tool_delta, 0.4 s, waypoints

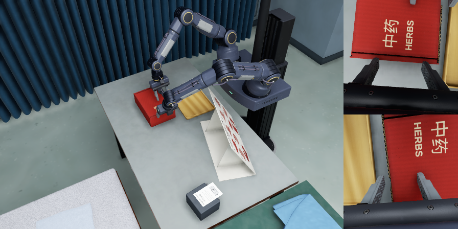R -128 1259 1377, 14 98 -16, -89 5 -45, 60. L -112 1267 1239, -20 90 39, 89 0 45, 79. Base. Camera 2132, -4 72 69, 100 6 0

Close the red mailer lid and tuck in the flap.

R499499506503500501499 L496502508500498500501 B500500500
